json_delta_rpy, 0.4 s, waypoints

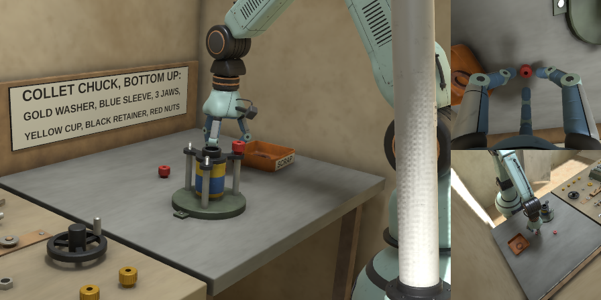R 432 -46 53, 0 0 -100, 68 74 0, 39, tips 0 -27 147, 24 13 146, -23 14 146. Base. Camera -314 936 434, 57 -77 -29, -79 -61 6

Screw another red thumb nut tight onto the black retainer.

{"arm": {"position": {"x": -1.2, "y": 0.2, "z": -28.6}, "thumb": {"thumb_x": 0.0, "thumb_y": -0.7, "thumb_z": 0.0}, "index": {"index_x": 0.8, "index_y": -0.6, "index_z": 0.1}, "middle": {"middle_x": -0.1, "middle_y": 0.0, "middle_z": 0.0}}, "base": {"forward": -0.1, "left": 0.1, "turn_left": 0.0}}
